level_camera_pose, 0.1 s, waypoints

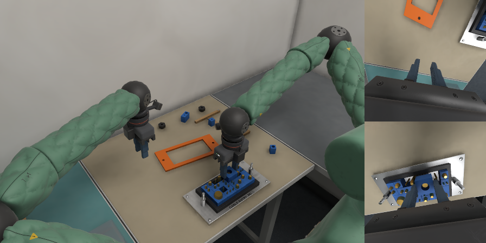R 147 787 744, 0 100 0, 80 0 60, 41. L -140 700 755, 0 100 0, 60 0 -80, 29. Camera 1653, -1 61 79, 100 1 0
R537697436500600500580500560041 L465675439500600500560500420029

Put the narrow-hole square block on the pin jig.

R537697436500600500580500560051
